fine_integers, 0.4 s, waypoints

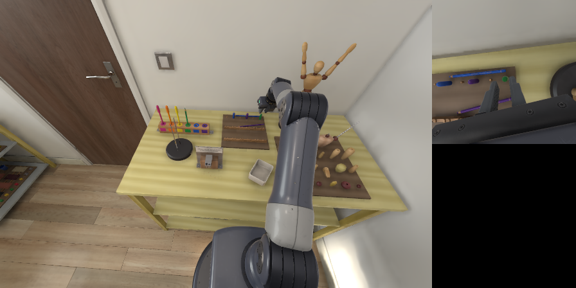R 770 -58 80, 41 9 -91, 19 -98 -1, 22. Base. Head 4 50. Camera 19 158 662, 64 4 -77, 7 -100 0
77047,-5763,8039,-30102,-2878,-6577,2207,0,0,0,699,8706

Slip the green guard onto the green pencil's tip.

78255,-5478,3687,-30188,-2795,-6731,2207,4,12,2,699,8681
